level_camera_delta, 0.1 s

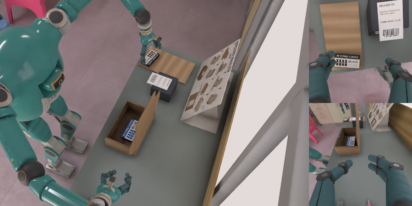R -68 1175 396, 31 55 77, 93 0 -37, 36, tips 0 -28 146, 12 26 146, -12 26 146. L 53 1229 1084, 21 97 -13, -54 1 -84, 121, tips 0 69 145, 12 -69 147, -12 -68 146. Base. Camera 1358, 5 84 53, 100 -6 0

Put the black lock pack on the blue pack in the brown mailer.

R500500500500500500499t500500500i500500500m500500500 L498515550500503500501t500500500i500500500m500500500 B500500500
